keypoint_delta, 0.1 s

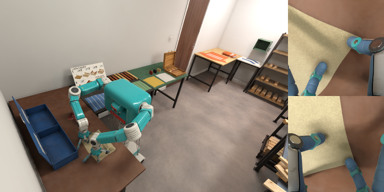R -337 1104 842, 0 100 1, -95 -1 31, 46, tips 0 -30 123, 92 0 113, 0 30 123, -90 0 114. L -201 1104 702, 0 100 0, 51 0 -86, 46, tips 0 30 123, 96 0 108, 0 -29 123, -96 0 108. Base. Camera 1116, 9 56 82, 99 -15 0

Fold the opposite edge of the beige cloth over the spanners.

R500504500504501499495501502t500499500i504500497m500500500r496500497 L499503500503501495499501503t500500500i500500500m500499500r500500500
